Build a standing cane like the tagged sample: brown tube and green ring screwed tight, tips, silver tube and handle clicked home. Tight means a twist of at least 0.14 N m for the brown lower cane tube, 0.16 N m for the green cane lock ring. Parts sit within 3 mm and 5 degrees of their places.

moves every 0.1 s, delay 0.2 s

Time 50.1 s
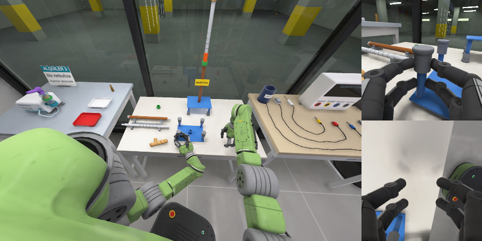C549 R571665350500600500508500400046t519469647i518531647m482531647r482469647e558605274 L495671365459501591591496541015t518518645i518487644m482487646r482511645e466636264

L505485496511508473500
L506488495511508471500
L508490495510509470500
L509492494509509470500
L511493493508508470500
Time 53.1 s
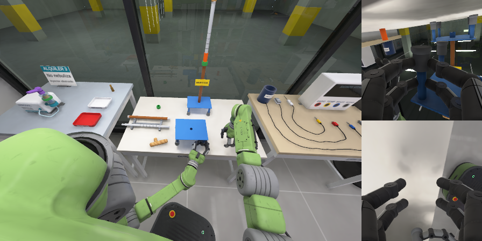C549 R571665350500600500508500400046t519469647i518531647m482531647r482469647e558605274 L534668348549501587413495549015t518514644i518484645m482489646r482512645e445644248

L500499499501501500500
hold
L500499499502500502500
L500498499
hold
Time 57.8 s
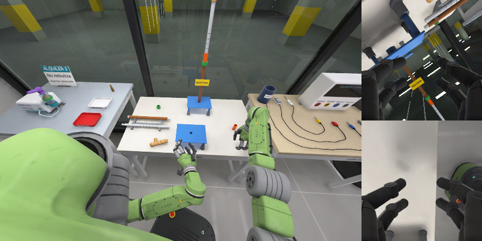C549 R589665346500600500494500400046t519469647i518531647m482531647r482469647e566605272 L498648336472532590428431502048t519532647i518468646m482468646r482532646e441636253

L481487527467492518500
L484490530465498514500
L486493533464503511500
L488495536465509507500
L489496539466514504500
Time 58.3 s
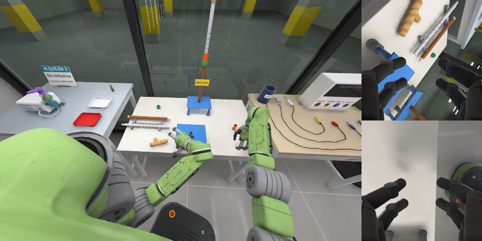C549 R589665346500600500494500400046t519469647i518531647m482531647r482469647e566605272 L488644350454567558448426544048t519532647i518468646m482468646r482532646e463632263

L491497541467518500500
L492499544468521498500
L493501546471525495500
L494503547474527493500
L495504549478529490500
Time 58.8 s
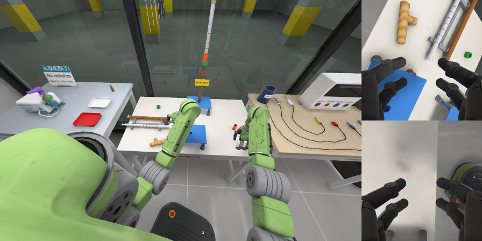C549 R589665346500600500494500400046t519469647i518531647m482531647r482469647e566605272 L484645369468590529470462587048t519532647i518468646m482468646r482532646e473620288

L495505551480530489500
L495505549484529488500
L497505544488526489500
L498504532492520491500
L500503521495514493500
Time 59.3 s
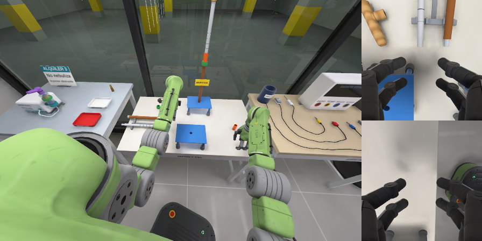C549 R589665345500600500494500400046t519469647i518531647m482531647r482469647e566605271 L482647393494600504514497599048t519532647i518468646m482468646r482532646e471605317

L501501509498507496500
hold
hold
L501500498
hold
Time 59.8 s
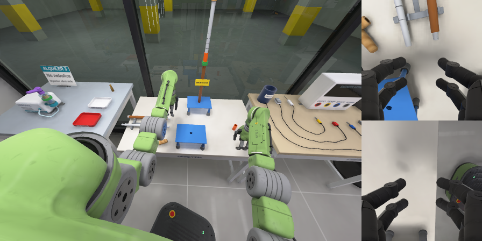C549 R589665345500600500494500400046t519469647i518531647m482531647r482469647e566605272 L482648399500600500527500596048t519532647i518468646m482468646r482532646e469601324

hold
hold
L501500499
hold
hold
hold
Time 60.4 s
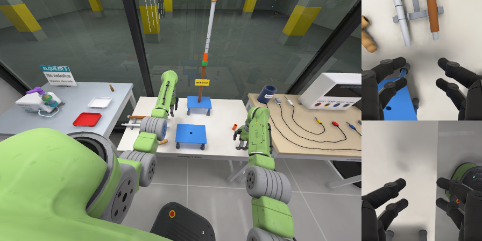C549 R589665345500600500494500400046t519469647i518531647m482531647r482469647e566605271 L482649399500600500527500596048t519532647i518468646m482468646r482532646e469601324

B503501505
B512504519
L500499499 B524508538
B534511553
B538513559
B535512554
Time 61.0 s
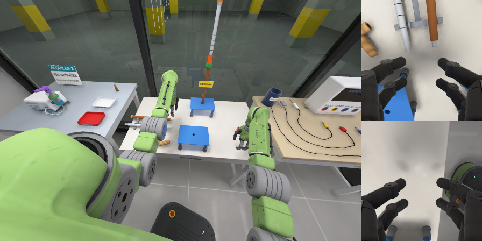C549 R589665347499600500494500400046t519469647i518531647m482531647r482469647e565605278 L482648401500600501527499596048t519532647i518468646m482468646r482532646e467601329

B526509540
B513504521
hold
R501497493501500500500
hold
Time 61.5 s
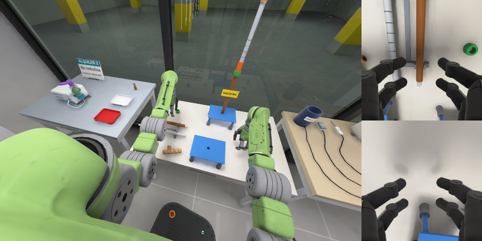C549 R589665344500600499494499400046t519469647i518531647m482531647r482469647e566605268 L482649397501600499527500596048t519532647i518468646m482468646r482532646e470601321

hold
hold
hold
hold
R500498497
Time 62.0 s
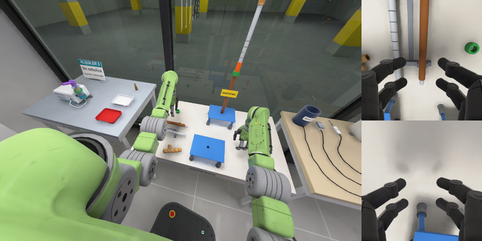C549 R589665345500600499494499400046t519469647i518531647m482531647r482469647e566605271 L482649399500600499527500596048t519532647i518468646m482468646r482532646e470601324

hold
hold
L501512499t500499499i500501500m500501500r500499500
L501525500
L501537499
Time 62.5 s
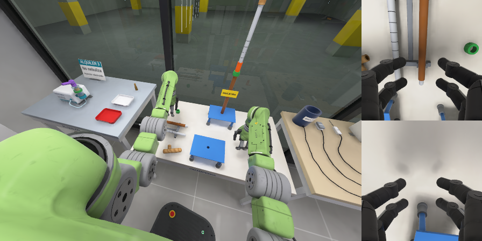C549 R589665345500600500494500400046t519469647i518531647m482531647r482469647e566605272 L482650399500600500527500596047t519532647i518468646m482468646r482532646e469602324

L500539499
L500534498
L500524499
L501512499
hold
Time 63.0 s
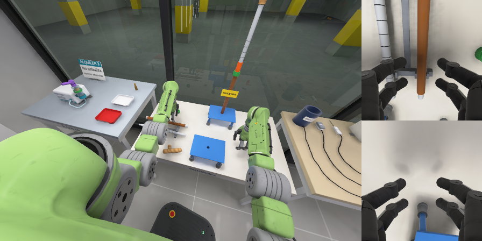C549 R589665345500600500494500400046t519469647i518531647m482531647r482469647e566605271 L483667399500600499527501596046t519531646i518469647m482469646r482531646e469609323

hold
hold
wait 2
L500498498
L499497498
hold
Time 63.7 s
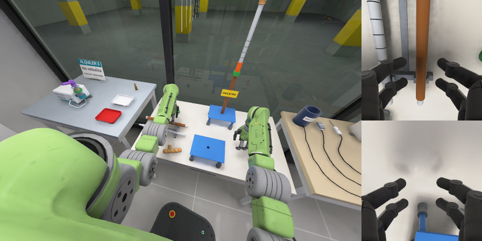C549 R589665345500600500494500400046t519469647i518531647m482531647r482469647e566605271 L483669399500600500527500596046t519531646i518469647m482469646r482531646e469610323

hold
hold
L501507499500501500500t500496500i500505500m500504500r500495500
L502515499
L501520498t500496500i500505500m500504500
L500520498t500497500i500505499m500505499r500495499
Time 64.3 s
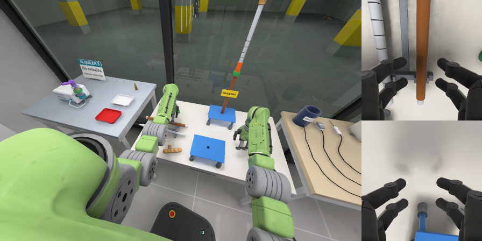C549 R589665345500600500494500400046t519469647i518531647m482531647r482469647e566605272 L483670399500600500528500596042t519529646i518471647m482471646r482529646e469610323

L500517498t500484495i500523492m500523492r500477492
L500512499t500498500i500504500m500503500r500496500
L500506499t500487496i500518494m500518494r500481494
Lt500508503i500489504m500489504r500511504
Li500488503m500489504r500512503
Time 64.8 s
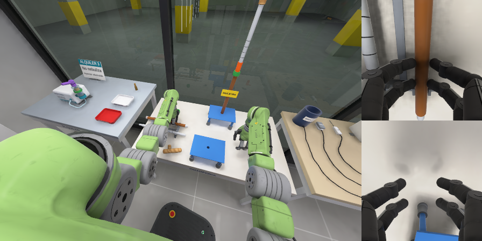C549 R589665345500600500494500400046t519469647i518531647m482531647r482469647e566605272 L483679400500600500528500596019t519519645i518484644m482483644r482516644e470612323

Lt500509502i500486503m500486504r500514503
Lt500504501i500494501m500494502r500506501
Lt500501500i500501500m500500499r500499500
Lt500495500i500506500m500507499r500494500
hold
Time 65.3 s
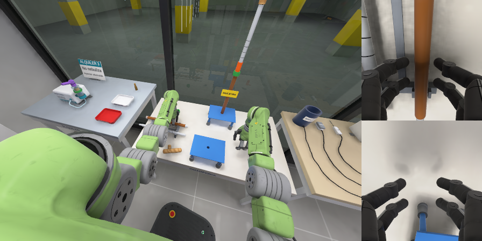C549 R589665345500600500494500400046t519469647i518531647m482531647r482469647e566605271 L483680399500600500528500596038t519526647i518472647m482472647r482528647e469612323

Lt500495500i500506500r500494500
Lt500495500i500506500m500505500r500494500
Lt500495500i500506500m500505500r500494500
Lt500495500i500506500m500505500r500494500
Lt499500500i500506500m500505500r500494500
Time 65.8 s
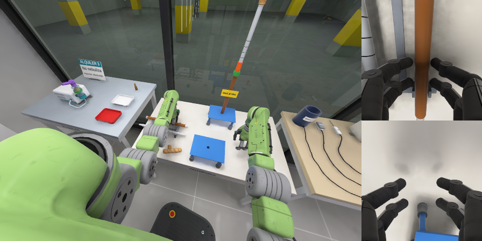C549 R589665345500600500494500400046t519469647i518531647m482531647r482469647e566605271 L483680399500600500528500596023t519519647i518480647m482480647r482520647e469612323

Lt500495498i500508497m500507498r500492497
Lt500486494i500521490m500520491r500479490
Lt500476489i500532482m500531483r500467482
L501493499t500475487i500534480m500534481r500465480
L501482499i500534481m500533482
